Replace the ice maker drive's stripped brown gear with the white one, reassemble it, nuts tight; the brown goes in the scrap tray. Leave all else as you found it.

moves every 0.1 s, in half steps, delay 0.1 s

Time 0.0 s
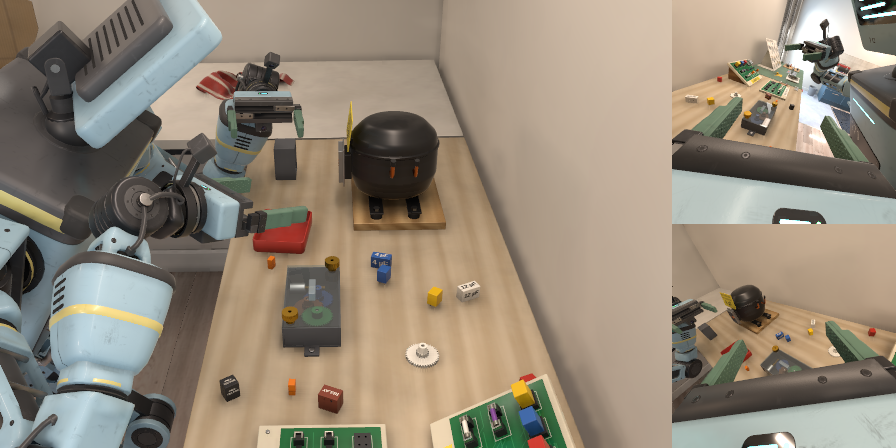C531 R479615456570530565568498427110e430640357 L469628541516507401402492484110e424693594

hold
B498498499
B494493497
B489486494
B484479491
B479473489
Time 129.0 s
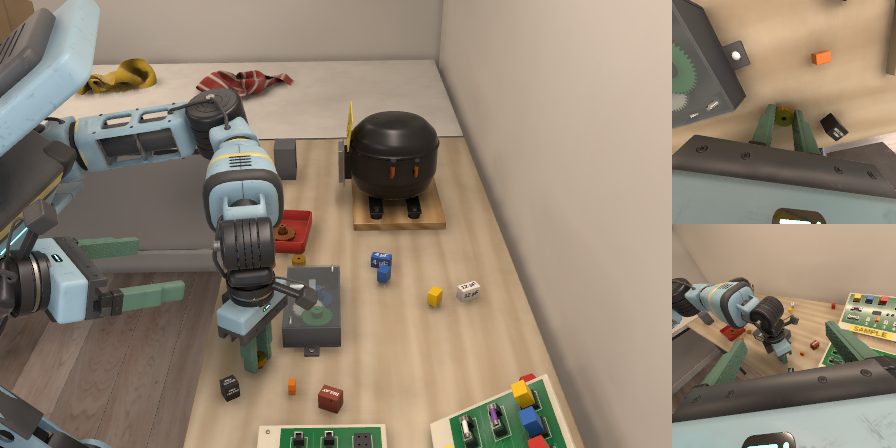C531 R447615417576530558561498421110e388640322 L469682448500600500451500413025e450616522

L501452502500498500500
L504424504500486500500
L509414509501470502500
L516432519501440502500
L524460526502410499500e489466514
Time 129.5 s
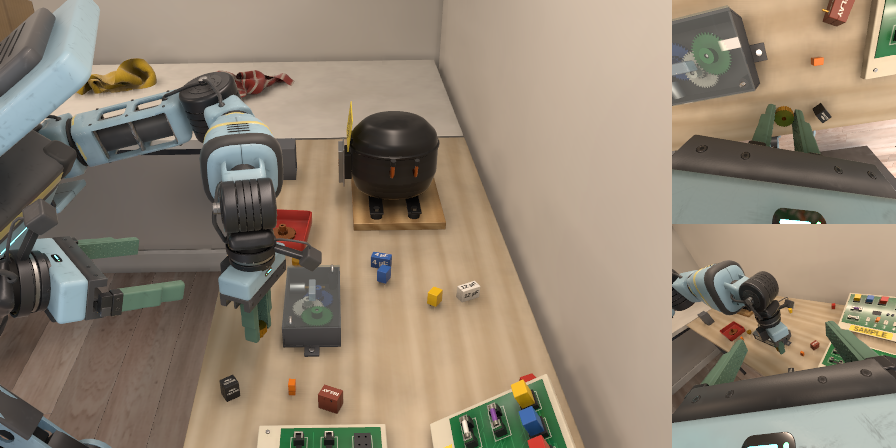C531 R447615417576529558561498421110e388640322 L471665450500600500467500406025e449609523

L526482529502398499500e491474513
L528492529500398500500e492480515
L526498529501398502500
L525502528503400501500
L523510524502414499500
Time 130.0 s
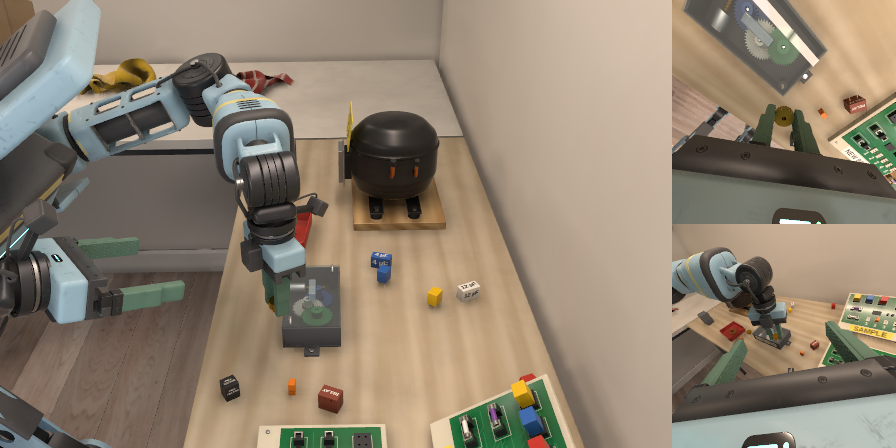C531 R447615417576530558561498421110e388640322 L478661458499600500557500418025e446602528

L519518520500428500500
L511524512500454500500
L505524506500476500500
L502516504
L501506502500498500500
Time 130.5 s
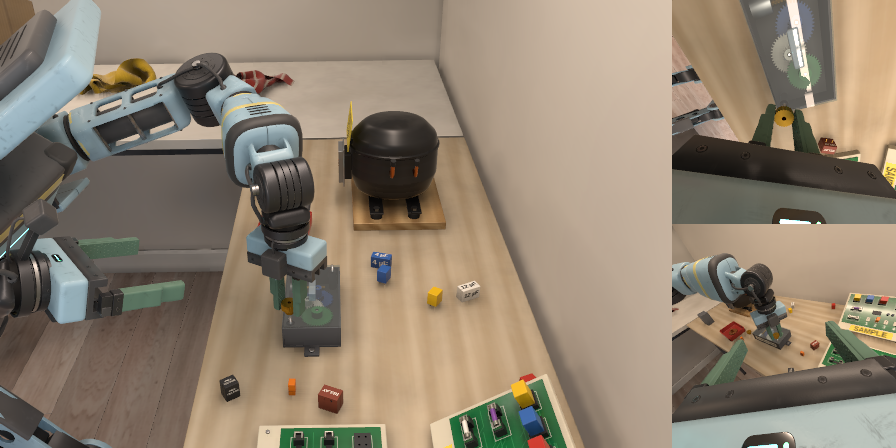C531 R447615417576530558561498421110e388640322 L481667462500600500589500454025e446603530

hold
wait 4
L500500500
L498504501
L498506501
L500508500
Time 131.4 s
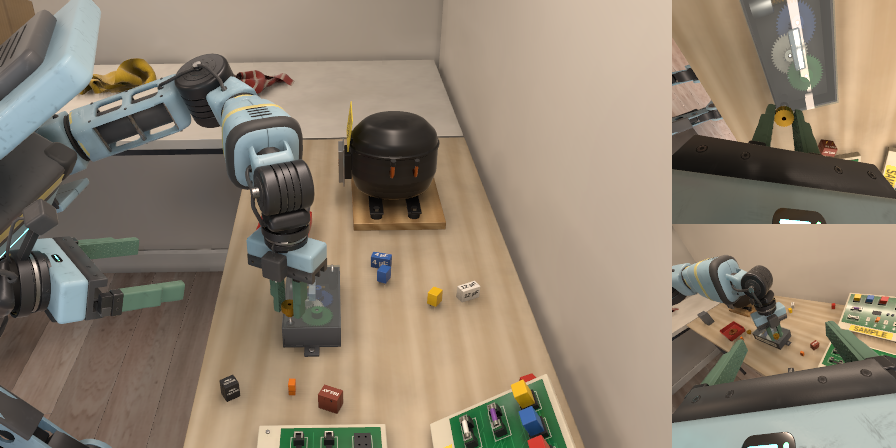C531 R447615417576530558561498421110e388640322 L481668462500600500589500454025e446604530

L500508500
L500508500
L500508500
L500508500
L500506500
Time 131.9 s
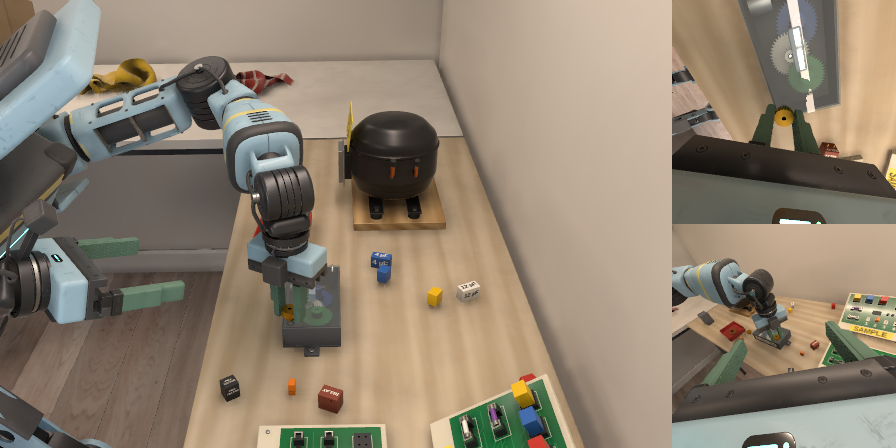C531 R447615417576530558561498421110e388640322 L481670462500600500589500454025e447605530

hold
hold
L500502500500544500500
L500502500500588500500
L500502500500604500500
L502502499499606498500e502508504
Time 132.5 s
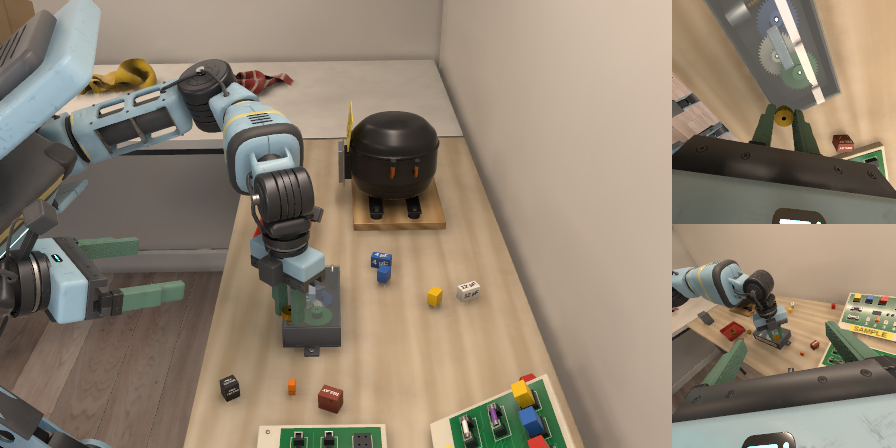C531 R447615417576530558561498421110e388640322 L481670462500600500570500428025e447606530

L502502499497606499500
L502502499498604501500
L502502499498606501500
L502502499497608499500
L502502499497606499500
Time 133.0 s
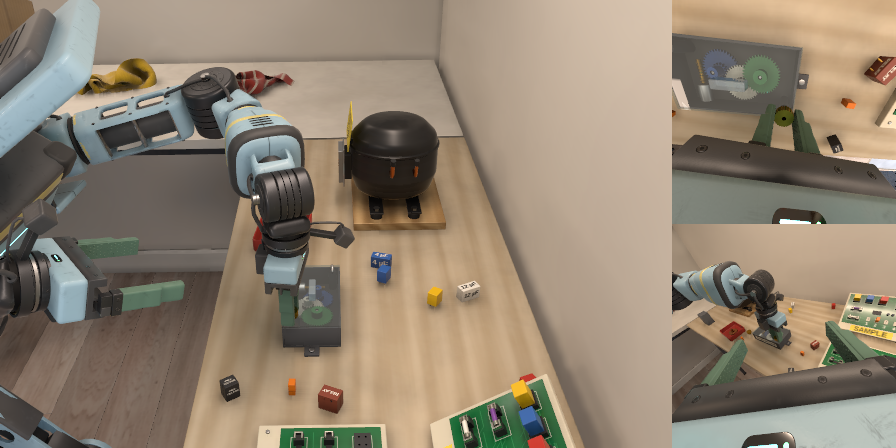C531 R447615417576530558561498421110e388640322 L481670462500600500488500401025e448610531

L504502498499606498500e501508502
L503502496500606500500
L503500496498604501500
L501500497497604499500
L501500497497606499500e501504502
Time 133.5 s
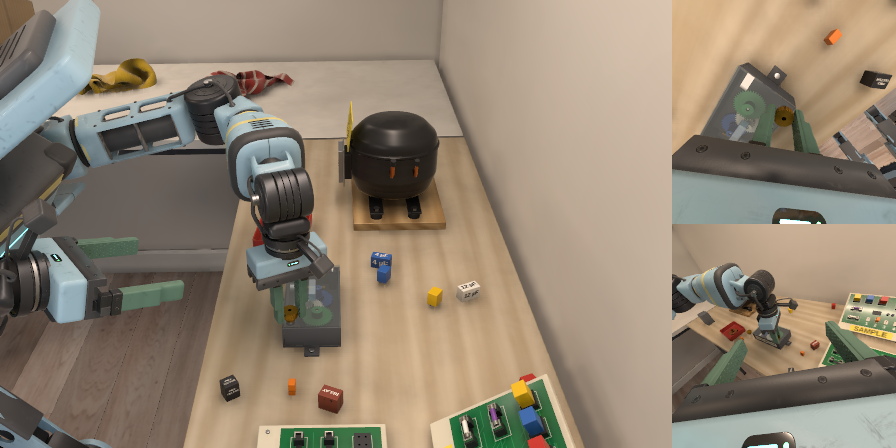C531 R447615417576530558561498421110e388640322 L481670462500600501406500465025e449613531

L501500497498606501500
L501500497498606501500
L500500496497606499500
L500502496497604499500
L500502496498604501500
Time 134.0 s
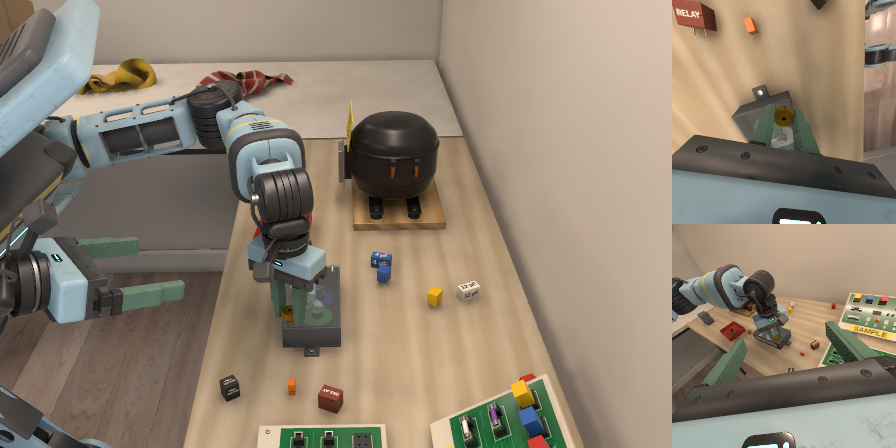C531 R447615417576530558561498421110e388640322 L481670462500600500420500559025e449615532

L500502496498606501500e501502502
L499502498497606499500
L499502498497606499500
L499502498498606501500
L499500498500606500500
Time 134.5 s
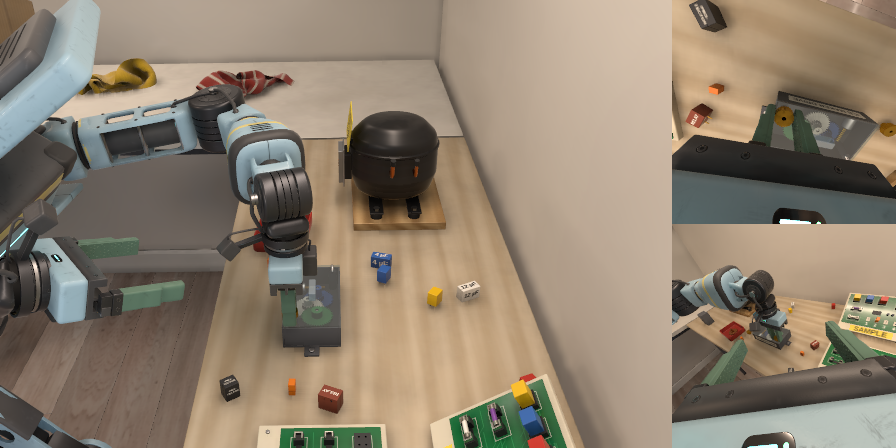C531 R447615417576530558561498421110e388640322 L481670462500600500506500600025e449617532

L499502498498606501500
L499502498498598501500
L499500498500562500500
L499500498500522500500
hold
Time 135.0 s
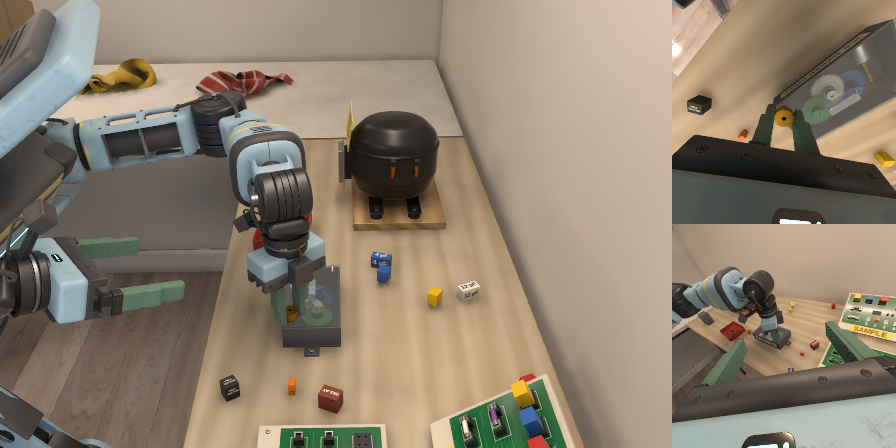C531 R447615417576530558561498421110e388640322 L481670462500600500579500561025e450620532

hold
L499502498500454500510e498488501
L501502497500410500508
L502500499500392500500
L500498500500390500500
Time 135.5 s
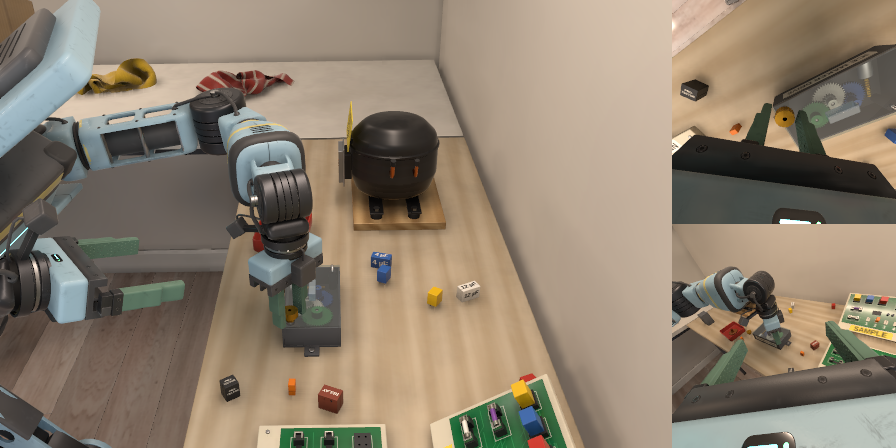C531 R447615417576529558561498421110e388640322 L481671461500600500557500582033e449618532

L501498502500390500500
L500500500500392500500
L500502500500392500500e500490500
L500500500500392500500
L500500500500392500500
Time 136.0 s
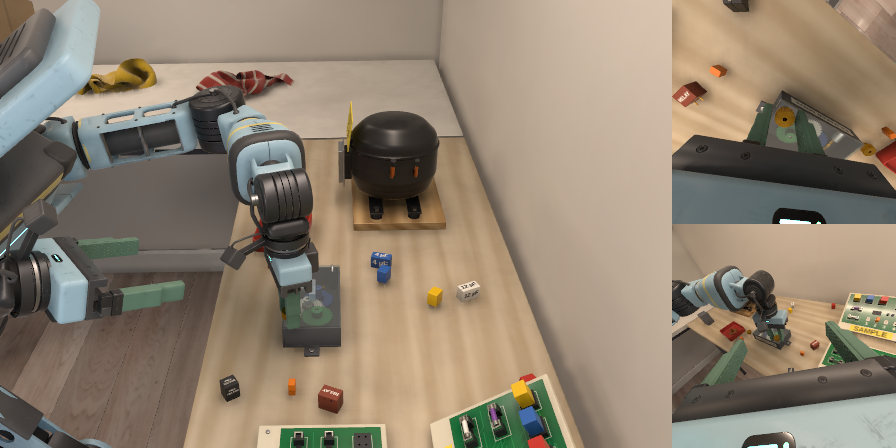C531 R447616417576530558561498421110e388640322 L481671461500600500459500591033e449617532

L500500500501392502500
L500500500501390502500e497488499
L500500500500392500500
L500500500502394499500
L500500500502392499500
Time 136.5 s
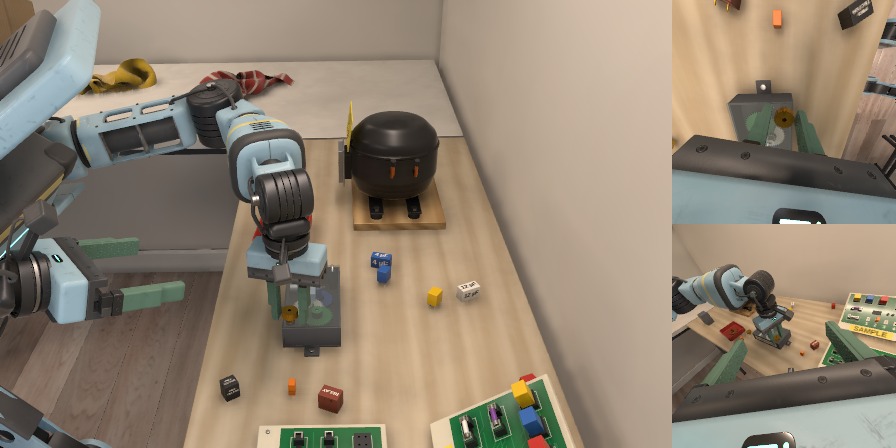C531 R447616417576530558561498421110e388640322 L481670461500600500403500523033e449614532

L500500500500392500500
L500500500500392500500e497486499
L501500502501392502500
L500498500500392500500
L500500500500390500500
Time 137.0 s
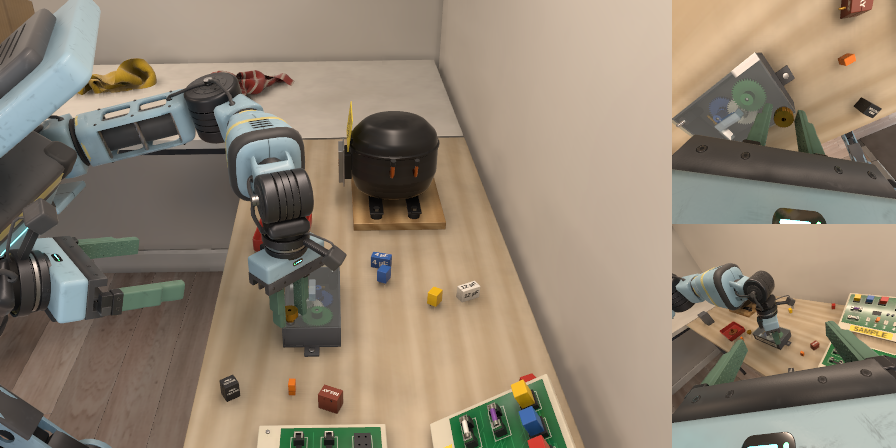C531 R447615417576529558561498421110e388640322 L481670462500600500437500423033e448612531

L500500500502392499500e496484497
L500500500503392501500
L499500498501392502500
L500502500500392500500
L498500501502392499500e495482498
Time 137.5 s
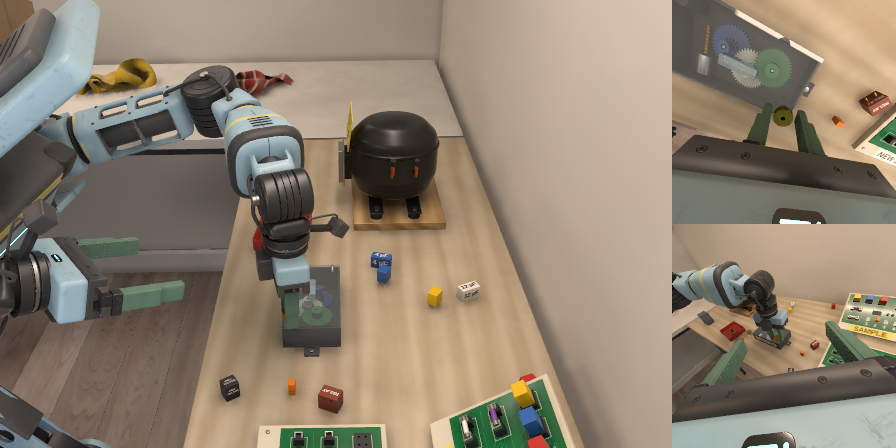C531 R447615417576529558561498421110e388640322 L481670461500600500523500403033e448609530

L498500501500392500500
L500500500500390500500
L501500502501392502500
L502500499501408502488e494478492
L500500500500482500500
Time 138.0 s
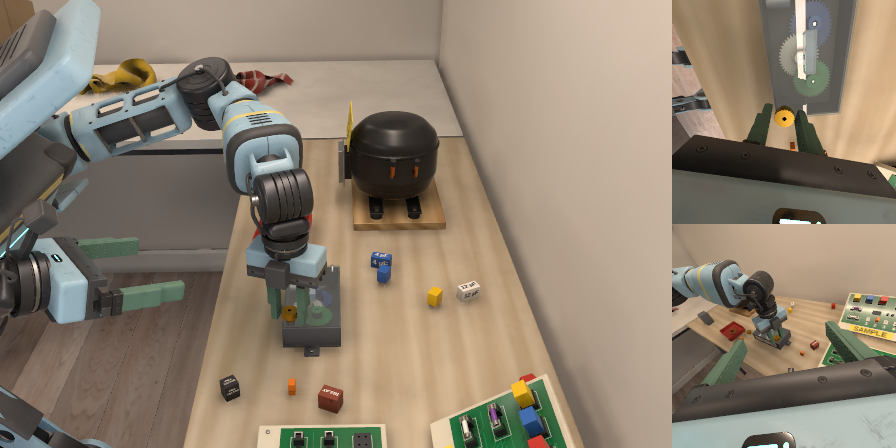C531 R447615417576530558561498421110e388640322 L481670462500600500595500469033e447605530

L500498500499564498500
L500500500500602500500
L500500500500610500500
L500500500500610500495
L500500500498608501500
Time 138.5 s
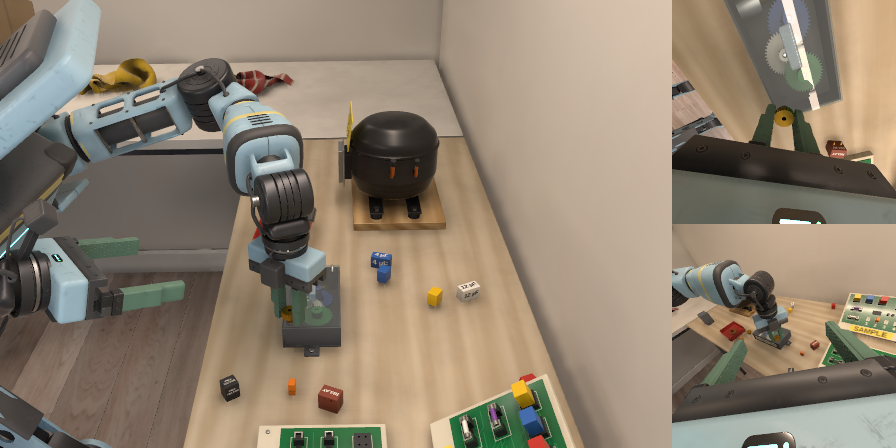C531 R447615417576530558561498421110e388640322 L481671462500600500578500437025e447606530

L502500499498610501500
L502500499497610499500e502508504
L502500499497608499500
L502500499499610498500
L501500497497610499500
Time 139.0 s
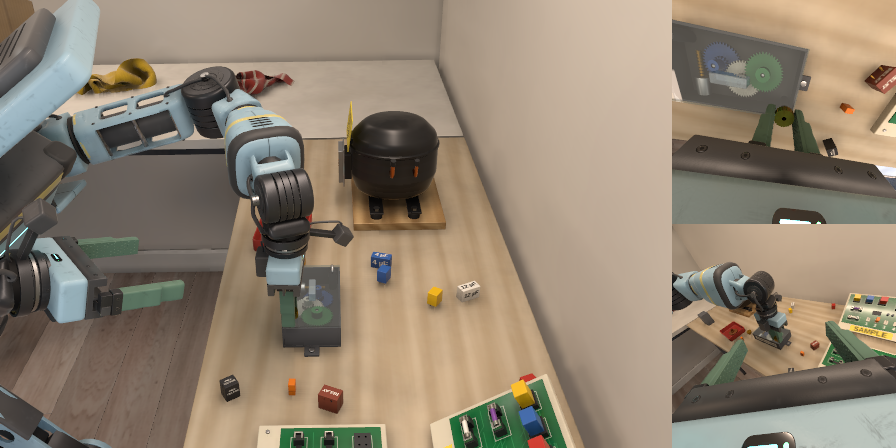C531 R447615417576529558561498421110e388640322 L481671462500600500487500401025e448610531

L501500497498608501500
L501500497498610501500
L501500497497610499500
L501500497497610499500e501506502
L501500497498610501500
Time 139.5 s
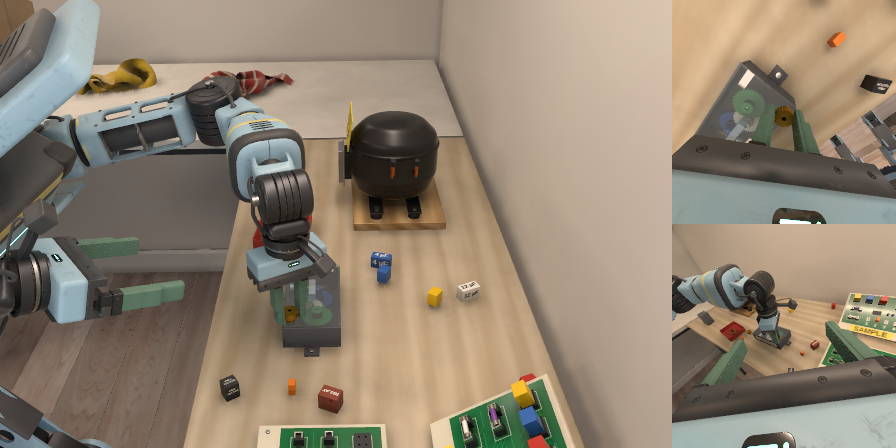C531 R447615417576530558561498421110e388640322 L481671462500600501408500461025e449614531

L501500497498610501500
L501500497498608501500
L501500497497608499500
L501500497497608499500e503506501
L499500498498610501500
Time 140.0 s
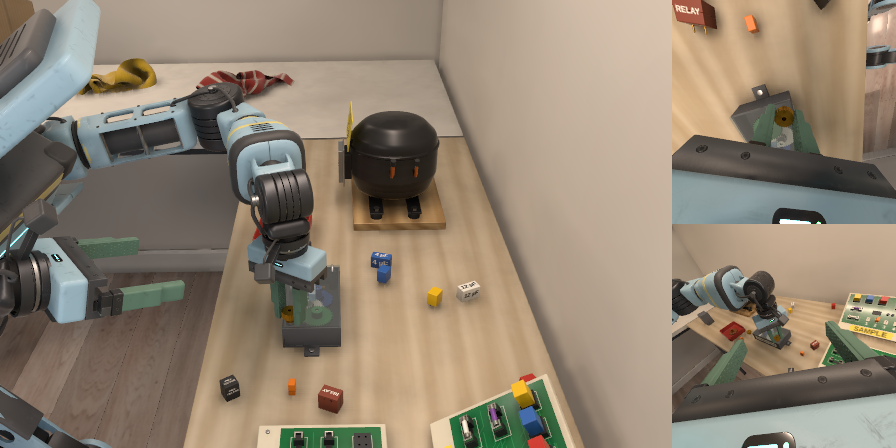C531 R447615417576530558561498421110e388640322 L481671462500600500419500558025e449616532

L499500498500610500500
L499500498500610500500
L499500498498610501500e500500500
L499500498498608501500
L499500498497608499500
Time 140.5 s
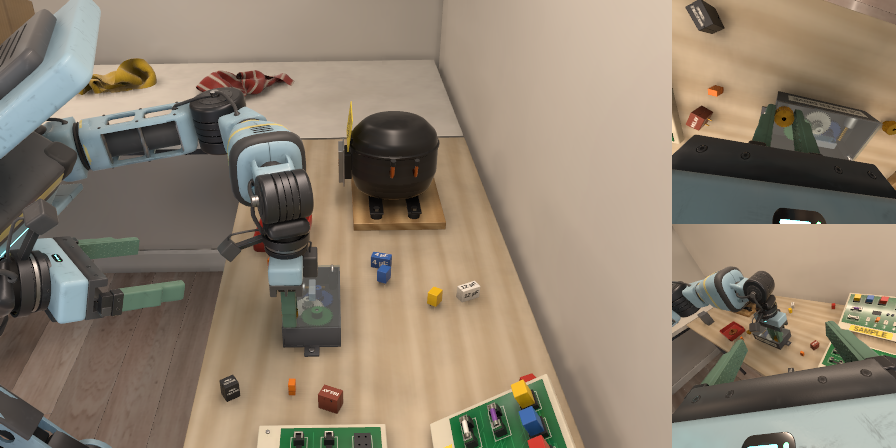C531 R447615417576529558561498421110e388640322 L481671462500600500508500600025e449618532

L499500498499610498500
L499500498500604500500
L499500498500566500500
hold
hold
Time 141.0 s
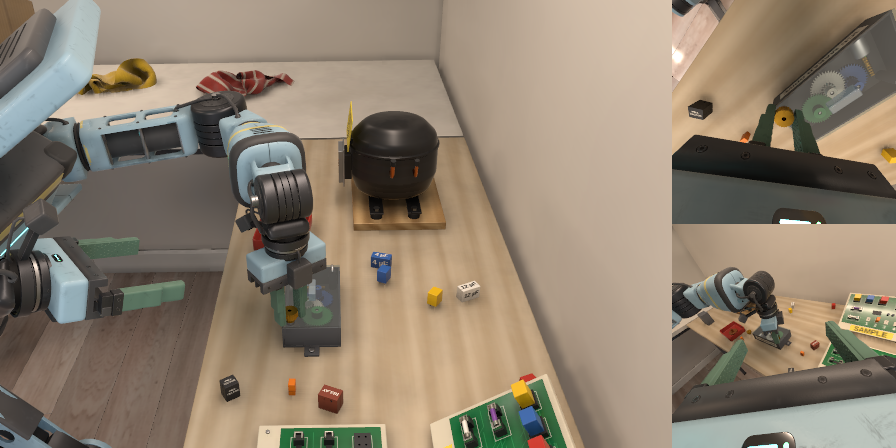C531 R447616417576530558561498421110e388640322 L481671462500600500582500557024e450620532

hold
L502498499500454500510
L502498499500408500509e498488501
L502498499500392500500
L501500502500390500500
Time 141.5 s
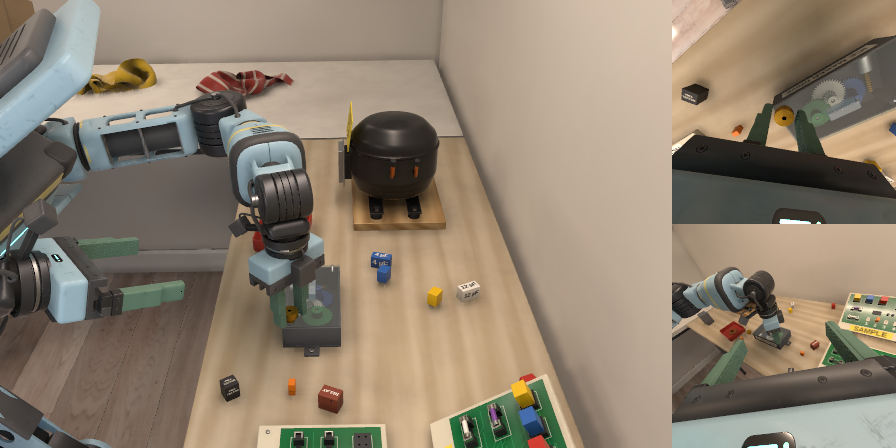C531 R447615417576530558561498421110e388640322 L481671462500600500561500579033e450619532

L500500500500390500500
L500500500501392502500
L500500500501392502500e499488503
L500500500500390500500
L498500501500392500500
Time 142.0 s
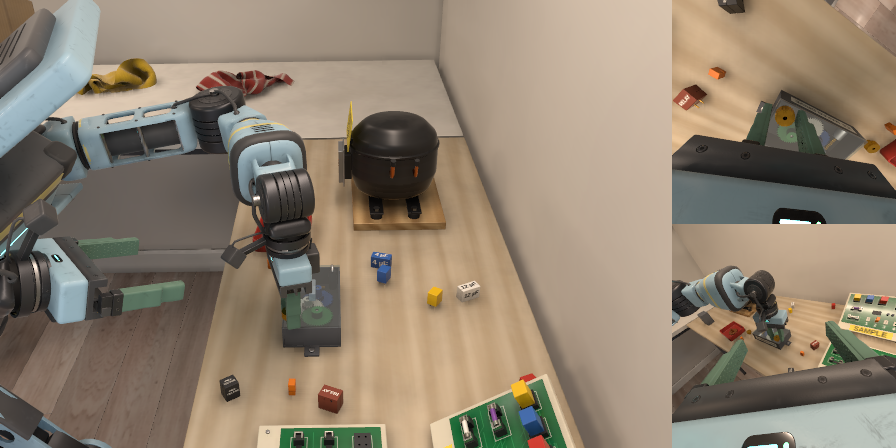C531 R447616417576530558561498421110e388640322 L482671462500600500463500593033e449617531

L498500501500392500500
L501500502502390499500
L500500500502390499500e498486496
L500500500500392500500
L500500500500390500500
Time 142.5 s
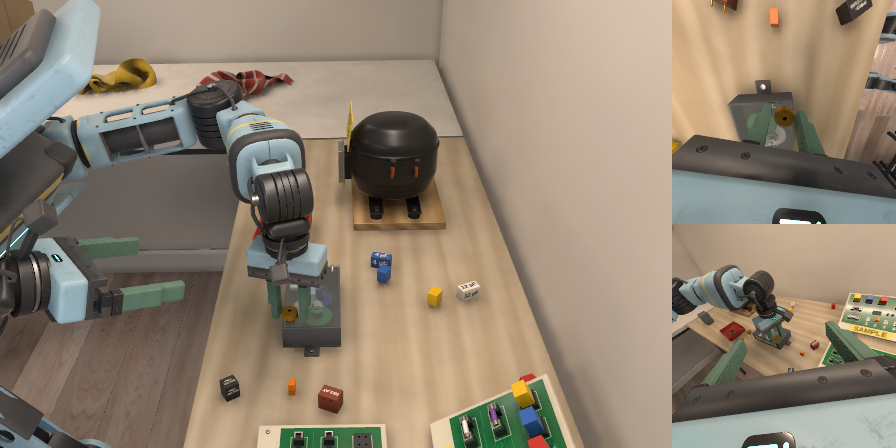C531 R447616417576530558561498421110e388640322 L481671462500600500401500517033e449615532

L500500500500390500500
L500500500500392500500
L500500500501390502500e498488496
L500500500501390502500
L500498500500392500500
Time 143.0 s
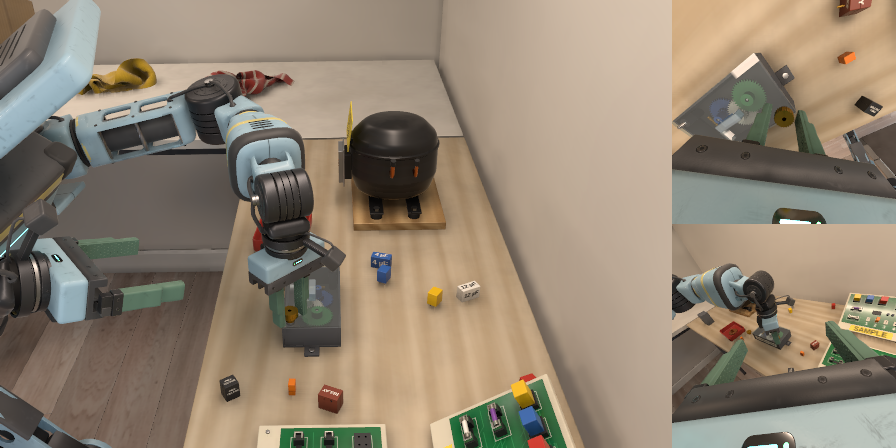C531 R447615417576530558561498421110e388640322 L481671462500600500435500424033e449612531

L500500500502392499500e496484500
L500500500502390499500
L499500498500392500500
L500500500500392500500
L501500502501390502500e496480493
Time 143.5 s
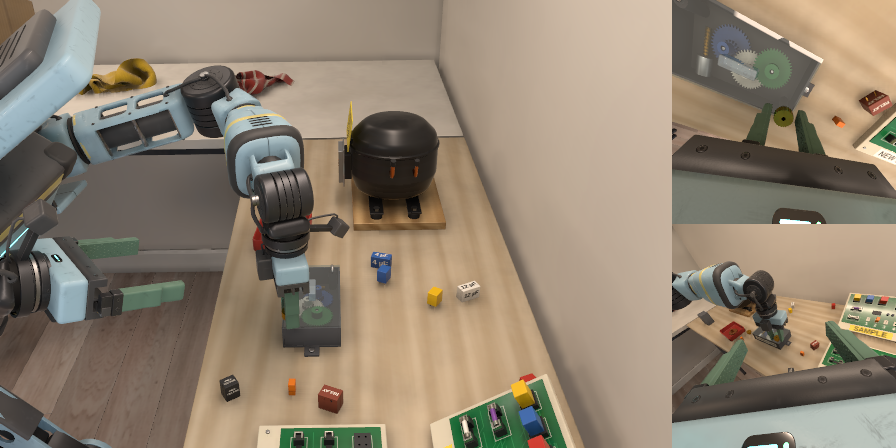C531 R447615417576530558561498421110e388640322 L481670462500600500531500405033e448609531

L500500500501392502500
L500500500502392499500
L500500500502392499500
L500500500500406500488
L500502500500482500500
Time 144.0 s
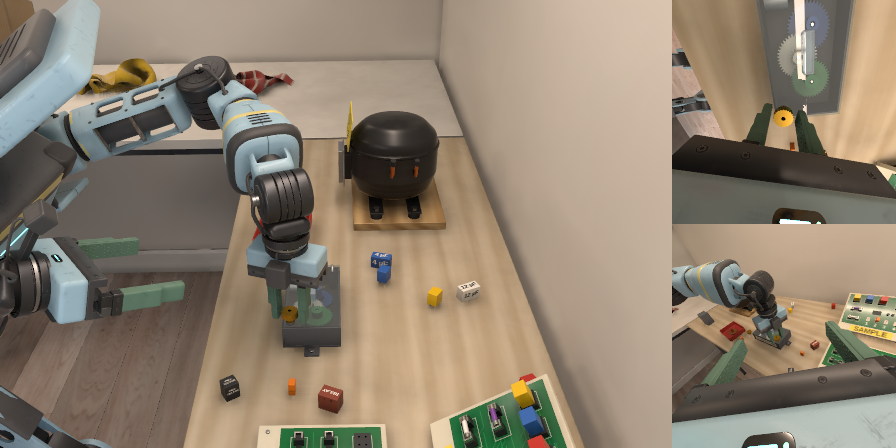C531 R447615417576530558561498421110e388640322 L481670462500600500595500468033e447604529

L500500500500564500500
L502500499498602501500
L502500499498608501500
L502500499500610500495e502512504
L502500499499612498500
